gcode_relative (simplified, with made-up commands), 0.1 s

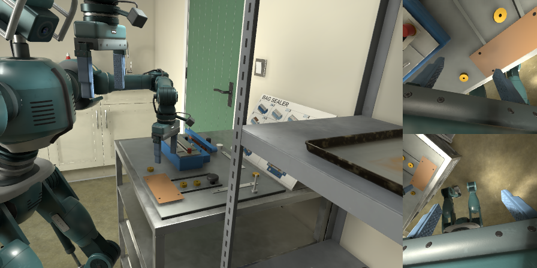R 379 -173 383, 0 0 -100, 0 -100 0, 110. L 393 183 95, 0 0 -100, -23 -97 0, 90. Base. Camera 681 -690 481, -18 93 -31, 98 20 5

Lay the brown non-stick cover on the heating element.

T2 G91 G1 X2.7 Y-10.9 Z-2.1 A0.0 B0.0 C-4.0 S90.2
